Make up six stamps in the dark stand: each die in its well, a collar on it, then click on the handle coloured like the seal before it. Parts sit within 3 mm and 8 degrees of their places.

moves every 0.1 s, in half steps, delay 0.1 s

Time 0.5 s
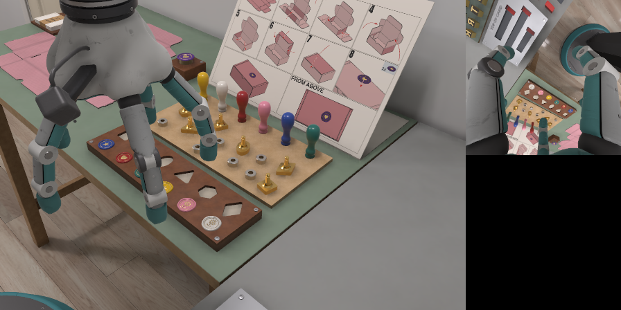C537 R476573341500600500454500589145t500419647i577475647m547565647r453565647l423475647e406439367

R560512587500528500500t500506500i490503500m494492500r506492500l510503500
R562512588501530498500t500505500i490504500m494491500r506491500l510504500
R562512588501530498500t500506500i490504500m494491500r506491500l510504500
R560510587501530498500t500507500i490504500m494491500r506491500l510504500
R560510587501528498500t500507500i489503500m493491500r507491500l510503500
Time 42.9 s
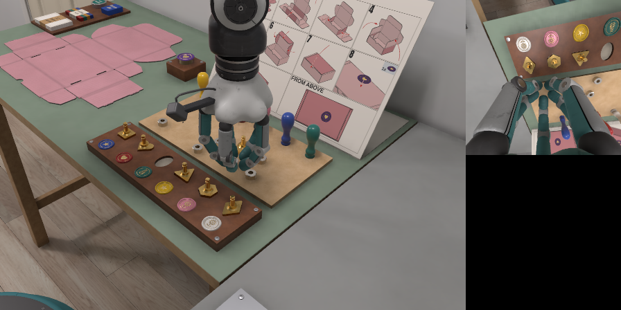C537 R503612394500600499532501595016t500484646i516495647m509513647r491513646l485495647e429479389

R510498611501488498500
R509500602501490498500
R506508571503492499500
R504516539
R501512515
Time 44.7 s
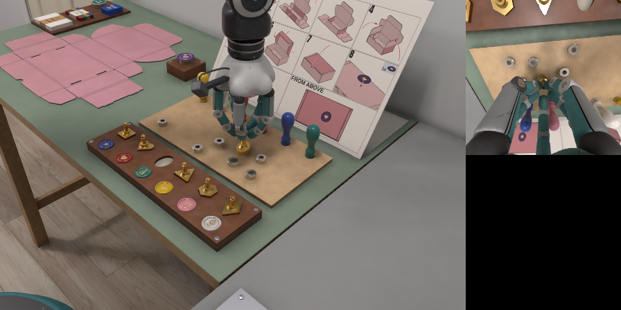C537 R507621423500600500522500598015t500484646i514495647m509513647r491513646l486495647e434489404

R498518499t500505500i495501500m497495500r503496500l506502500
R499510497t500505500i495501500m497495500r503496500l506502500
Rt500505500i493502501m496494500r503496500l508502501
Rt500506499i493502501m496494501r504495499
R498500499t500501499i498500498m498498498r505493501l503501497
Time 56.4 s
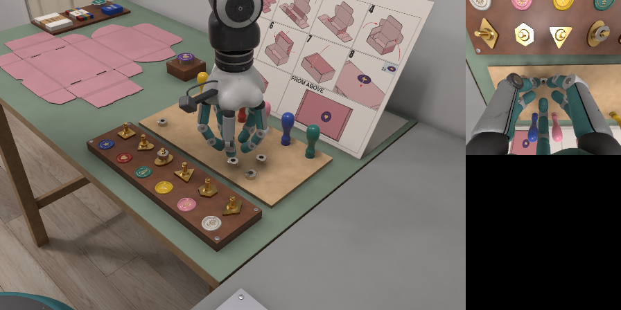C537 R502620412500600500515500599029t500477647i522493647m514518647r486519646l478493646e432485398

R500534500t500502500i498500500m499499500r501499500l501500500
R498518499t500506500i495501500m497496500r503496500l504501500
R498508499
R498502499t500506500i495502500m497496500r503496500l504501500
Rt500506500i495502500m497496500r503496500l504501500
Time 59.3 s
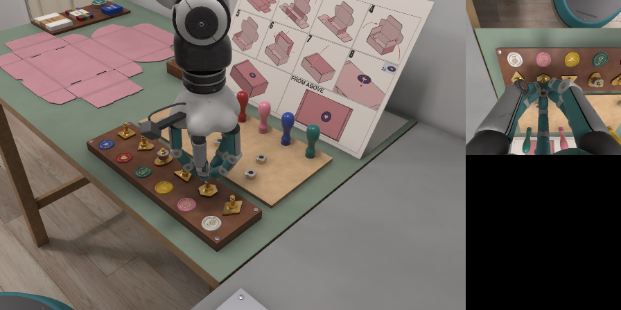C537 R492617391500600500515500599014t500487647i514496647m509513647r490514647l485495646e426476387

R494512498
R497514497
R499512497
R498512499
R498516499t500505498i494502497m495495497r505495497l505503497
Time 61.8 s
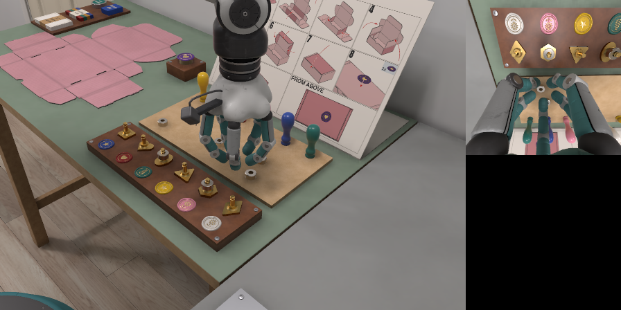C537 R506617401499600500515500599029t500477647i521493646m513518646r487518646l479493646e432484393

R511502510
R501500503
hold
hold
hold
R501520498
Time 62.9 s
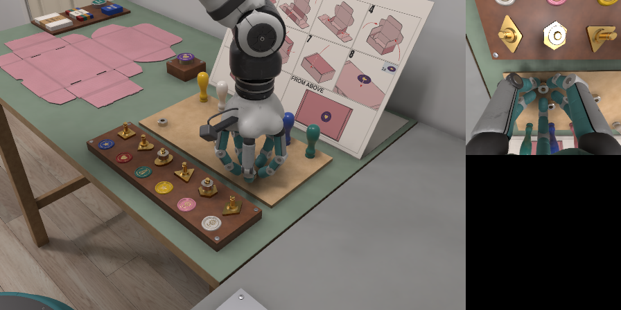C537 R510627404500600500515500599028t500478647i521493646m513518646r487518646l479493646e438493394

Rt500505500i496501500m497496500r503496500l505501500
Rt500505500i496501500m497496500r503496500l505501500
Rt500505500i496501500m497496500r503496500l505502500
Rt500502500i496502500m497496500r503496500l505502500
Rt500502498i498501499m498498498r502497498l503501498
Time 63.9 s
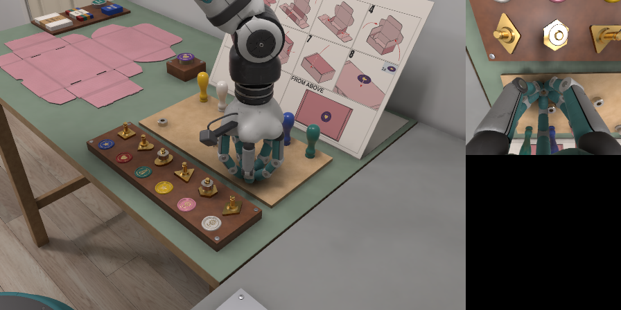C537 R510628404500600500515500599014t500486646i515495646m510513646r491512646l485495646e438493394

R489456465
R481448443
R474450426
R471458417
R474470420
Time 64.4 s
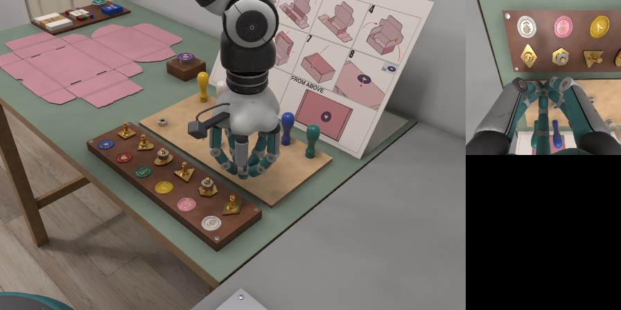C537 R506618393500600500515500599014t500486646i515495646m510513647r491513647l485495647e433484388

R482492446
R490512473
R494516492
R497504497
hold
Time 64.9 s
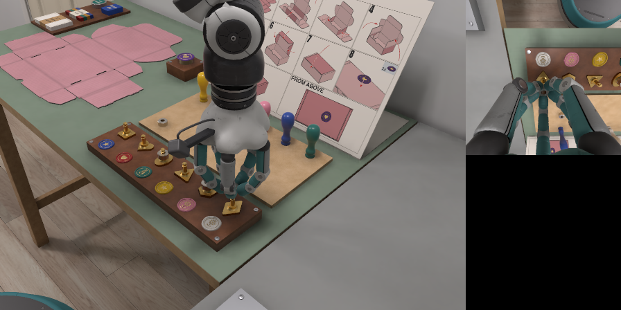C537 R502617381500600500515500599014t500486646i515495646m510513647r491513647l485495647e431481382

hold
R498504499
R499510497t500505498m494494496l508502496
R499512497
R498512499
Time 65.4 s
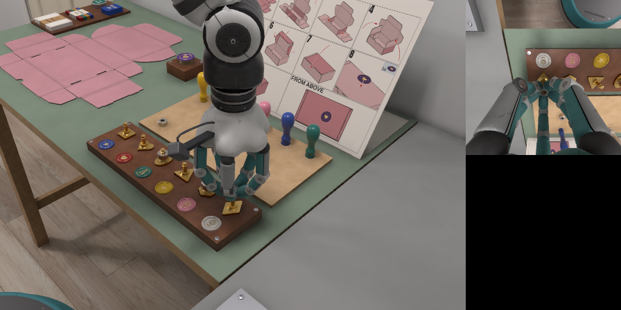C537 R502618380500600500515500599014t500486647i515495646m510513647r491513647l485495647e431482382

R497514501
R497518501t500504498i495501498m496495497r504495497l506502497
R498516499t500501499i498500499m499498499r501498499l502501499
R498512499t500499500i501500500m500501500r500501500l499500500
Rm500501500
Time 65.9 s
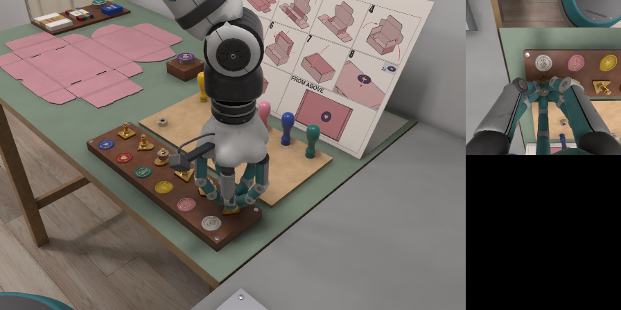C537 R502622380500600500515500599015t500485647i515495646m510513647r491513647l485495647e433484382

R498500499t500499500m500501500r499501500l499500500
R498498499i501500500m501501500
Rt500497500i503499500m502503500r498502500l497499500
Rt500494500i506498500m503505500r497504500l495498500
Ri505498500m502503500
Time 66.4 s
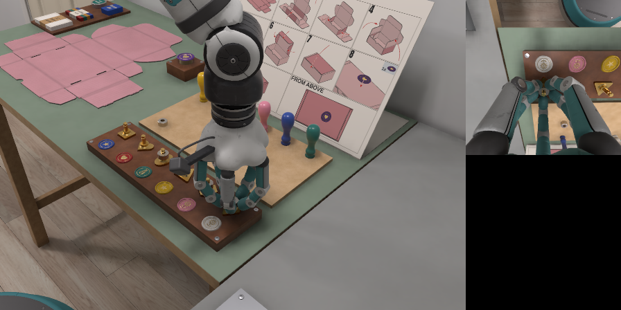C537 R502623380500600500515500599019t500483647i517495646m511515647r489514647l483494647e433485382

Ri503499500l497499500
R498496499
R498490499
R499482502
R501464511
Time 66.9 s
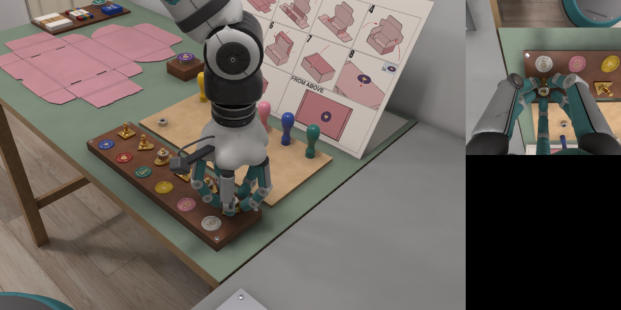C537 R502622380500600500515500599028t500478647i522493646m513518647r487518647l479493647e433484382

R506452525
R518462554500504500500
R528482581500510500500
R533502593500516500500
R533512593500518500500
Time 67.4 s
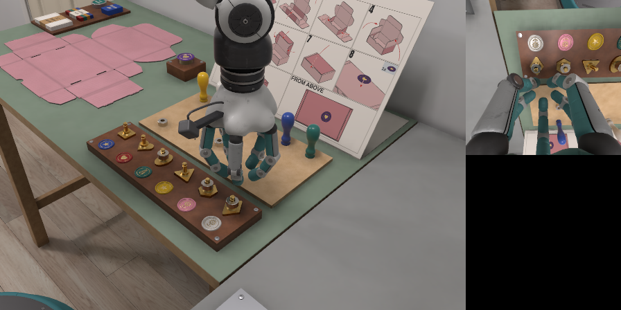C537 R506614391500600500519500598028t500478647i522493646m513518647r487518647l479493647e431482388

R532516588501518498500
R526514580501516498500
R519510559501512498500
R511506537502508501500
R505500516502504501500
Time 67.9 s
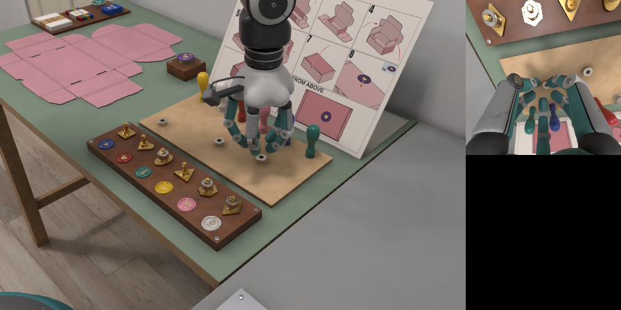C537 R514618413500600499533500594028t500478647i522493646m513518647r487518647l479493647e436491398

hold
hold
R499498497
hold
hold
R498512499
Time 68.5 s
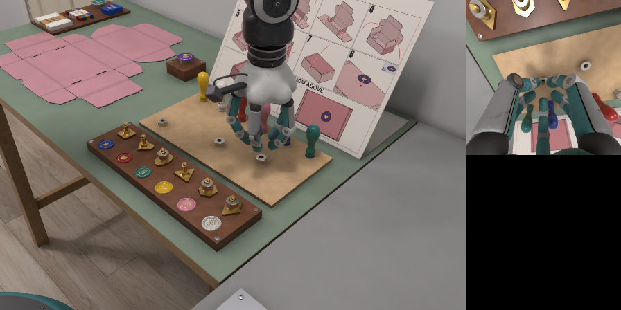C537 R515619415500600500535500594028t500478647i522493646m513518647r487518647l479493647e437492399

R500534500
R500544500
R498540499t500501500m499499500r501499500l501501500
R498526499t500505500i497501501m497496500r503496500l504502500
R498512499t500506500i496501501m497495500r504495500l505502500
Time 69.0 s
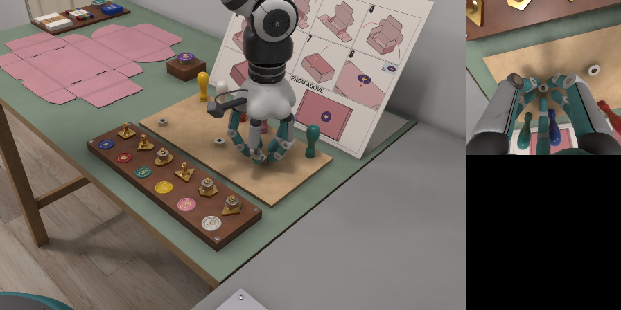C537 R515627415500600500535500594028t500478647i522493646m513518647r487518647l479493647e439497400

R498502499t500506500i495502500m496495500r504495500l506502500
Rt500506499i494502499m496495499r504495499l506502499
Ri494502499m498497499r504495499l506502499
R499500497t500501499i494502500m499499499r501499499l501500499
Rt500503499i498501499m497496498r502497498l504501498
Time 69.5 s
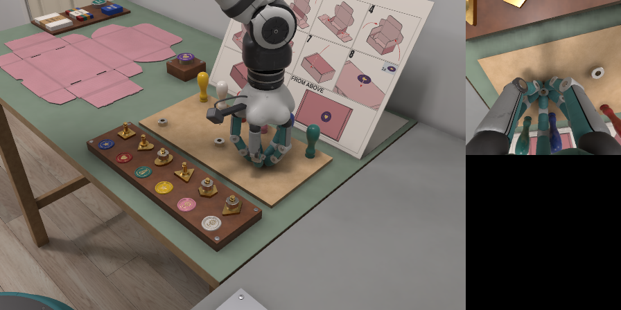C537 R515628415500600500535500594016t500484647i516495647m510513648r491513648l484495648e440498400

Rt500507497i494502496m494492496r505492496l508503496
R498500499i493502495m493491495r506491495l510503495
Rt500507496
R498498499
R498492499l509504495
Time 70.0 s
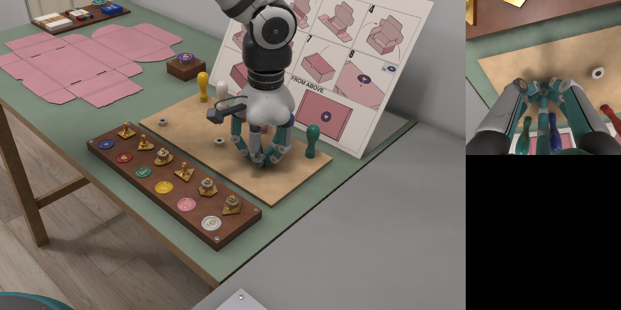C537 R515629415500600500535500594014t500485647i515496646m509513648r491512648l485495647e440498400

R495484496
R478470491
R458460482
R435456472
R419460465
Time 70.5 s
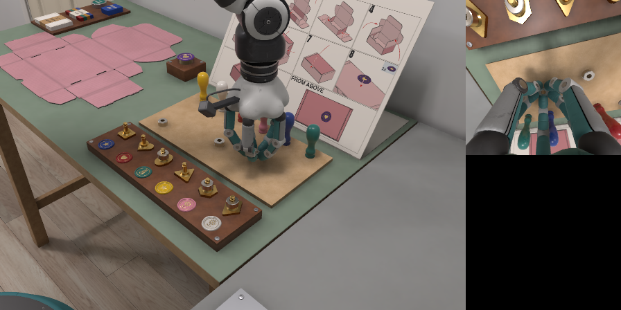C537 R511623413500600500535500594014t500485647i515496646m509513648r491512648l485495647e436492399

R411462462
R411466462
R415474464
R423486466
R448504479
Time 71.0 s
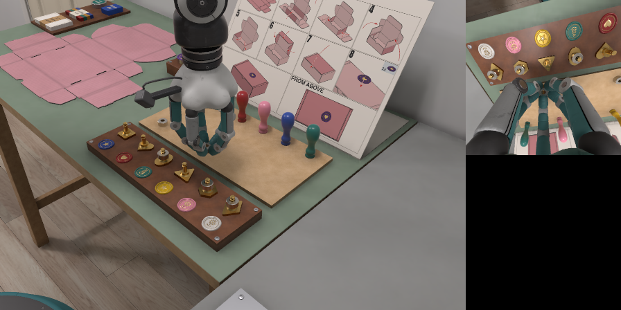C537 R488614404501600500535499594014t500485647i515496646m509513648r491512648l485495647e423474394

R474516489t500506497i493501496r507492494
R491514495
hold
hold
R498500499
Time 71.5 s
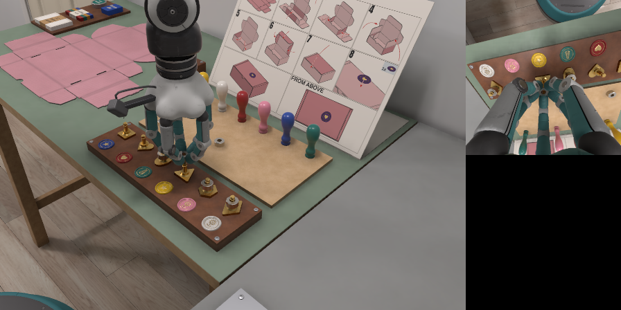C537 R481617401500600500535500594014t500485647i515495646m510512648r492512647l485495647e421472393

R500504500
R500510500m492493494r505492495
R498512499
R498512499
R498514499
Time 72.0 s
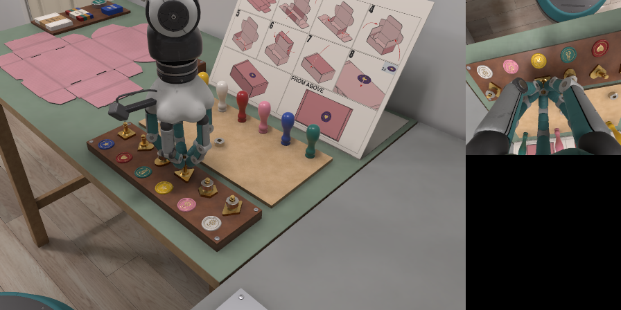C537 R481619401500600500535500594014t500485647i515495646m509513647r491512647l485495647e423473393

R499516497t500505498i495501498m495494497r504494497l506503497
R499516497t500502499i498500499m498498499r501498499l502501499
R498512499t500499500i501500500m500501500r500501500l499500500
R498506499
Rt500499500i501500500m500501500r500500499
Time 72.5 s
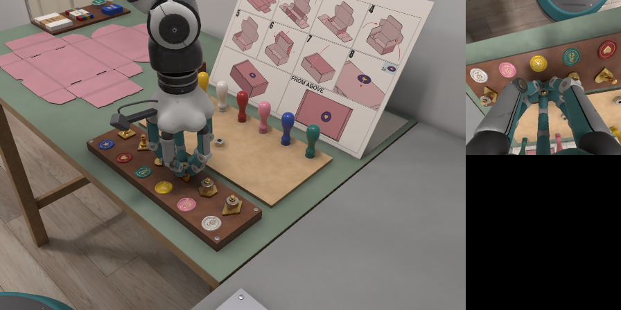C537 R481623401500600500535500594016t500484647i516495647m510513648r491513648l484495648e425475393

Rm500501500r499500500l499500500
Rt500497499i503499499m502502499r498502499l497499499
Rt500494499i506498500m504505499r496506499l494498499
Rm503504499r497505499
Rt500497500i503499501l497499500
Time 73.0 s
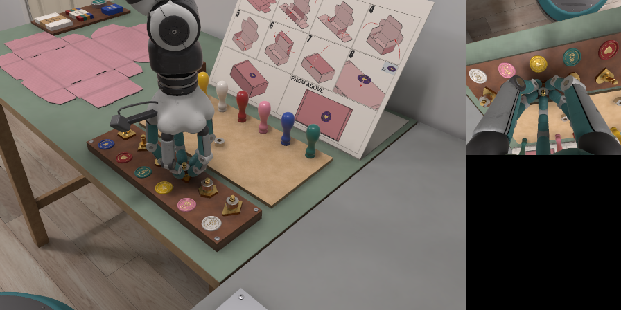C537 R481623401500600500535500594022t500480647i519494646m511516647r489515647l482494647e425476393

R498496499
R498490499
R499480502
R506460515
R515450532
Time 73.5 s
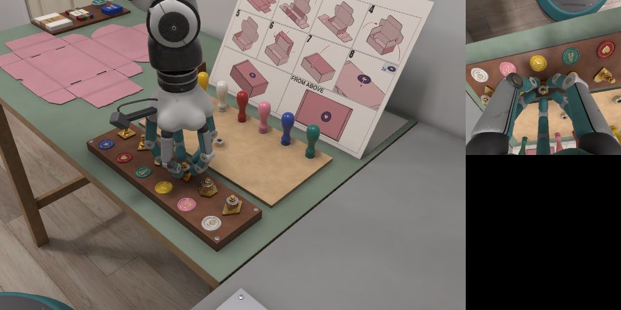C537 R481621401500600500535500594029t500477647i522493647m513519646r487518646l478493646e424474393

R531468561
R544494584
R547514593500502500500
R543518586
R530516563
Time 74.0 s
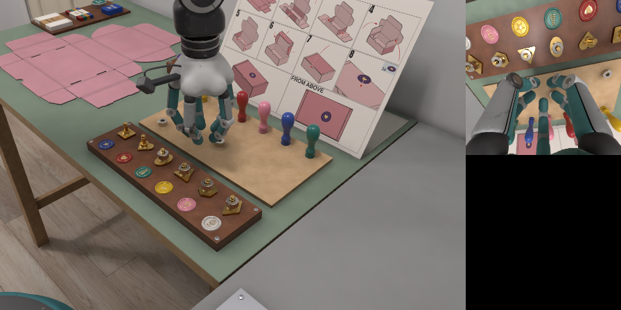C537 R490616418500600500535500594029t500477647i522493647m513519646r487519646l478493646e425477401

R518508540
R507502517
hold
hold
hold
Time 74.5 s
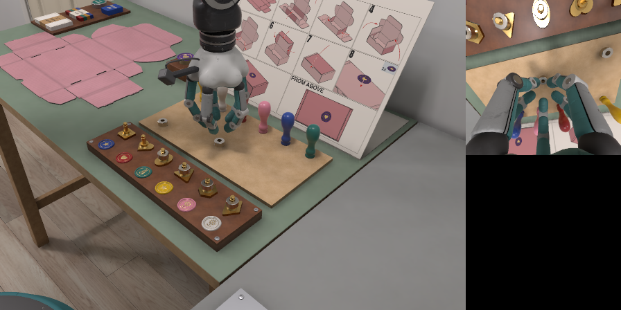C537 R495619428500600500536500593029t500477647i522493647m513519646r487519646l478493646e428482406

hold
hold
R499498497
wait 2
R499502497
R499522497
R499540497
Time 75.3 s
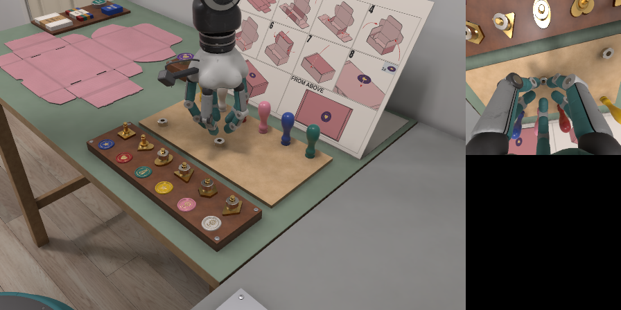C537 R495619428500600500536500593029t500477647i522493647m513519646r487519646l478493646e428482406

R500544500
R500534500t500502500i498500500m499499500r501499500l501501500
R498520499t500505500i495501500m497496500r502497500l504502500
R499508497t500505500i495502500
Rt500505500i494502500m497496500r503496500l505501500
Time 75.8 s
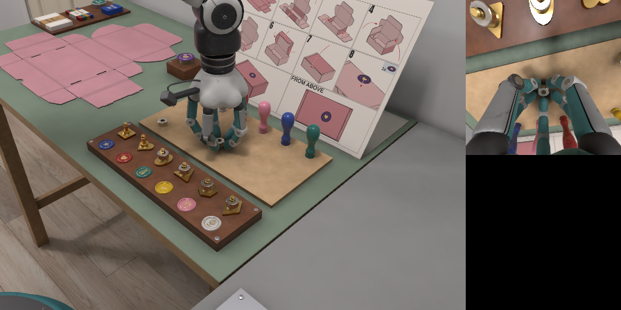C537 R495629428500600500536500593025t500480647i519494647m512517647r488517646l480494647e432488407

Rt500505500i494502499m497496500r503496500l505501500
Rt500505500i494502499m497496500r503496500l505501500
Rt500501500i498500500m498497500r500499500l505502500
R498500499t500502498i497501498m498497498r502497498l503501498
Rt500506496i492503495m495493495r505493495l507502495
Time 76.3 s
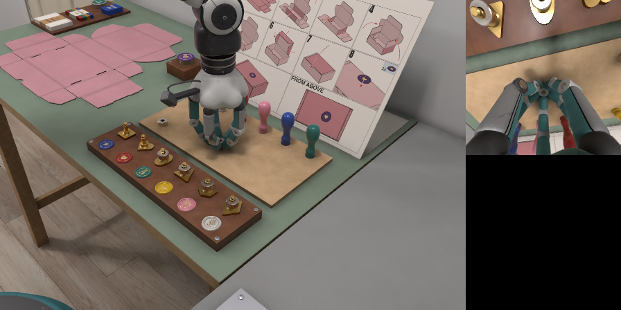C537 R496628427500600500536500593017t500484647i515495648m510514648r489514647l485495648e432488407

R498498499t500506497r505494496
R498492499t500504498i494502497m497495497r503496497l505502497
R496484499
R485470495
R467458491i494503497r504495498l505501498
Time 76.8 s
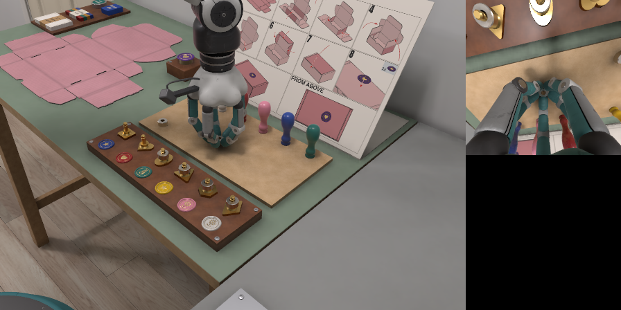C537 R495627427500600500536500593016t500485646i514495647m509513647r490514646l485495646e432487407

R439456486
R419464484
R408470480
R406476479r504495497l506502497
R410480481m496495497
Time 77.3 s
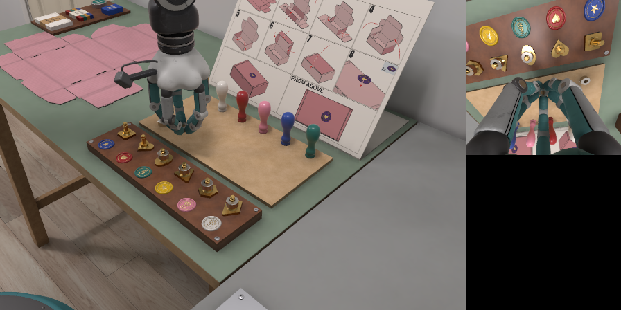C537 R476617424501600500536500593016t500485646i514495647m509513647r490514647l485495647e421474405

R417484483t500505498
R441496487
R467508491m496494496r504494496l507501496
R487510496i493503496
hold
